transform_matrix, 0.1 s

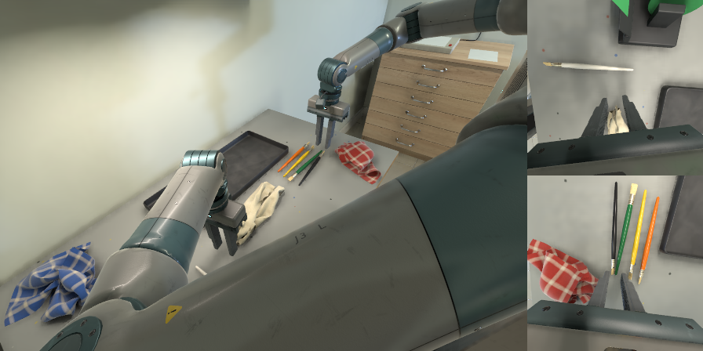R 514 -197 827, 0 0 -100, 100 -1 0, 26. L 509 328 818, 0 0 -100, 98 21 0, 35. Base. Camera 195 531 1378, 48 -56 -67, -79 -61 -5
right matrix: 0.014 1.000 0.001 0.514 1.000 -0.014 -0.001 -0.197 -0.001 0.001 -1.000 0.827; gripper: 0.026
left matrix: -0.208 0.978 -0.002 0.509 0.978 0.208 0.002 0.328 0.002 -0.002 -1.000 0.818; gripper: 0.035
base: 0.000 0.000 0.000

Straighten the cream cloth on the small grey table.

right matrix: -0.025 1.000 0.000 0.518 1.000 0.025 -0.002 -0.160 -0.002 0.000 -1.000 0.842; gripper: 0.027
left matrix: -0.208 0.978 -0.001 0.507 0.978 0.208 0.002 0.336 0.002 -0.001 -1.000 0.826
base: 0.000 0.000 -0.001
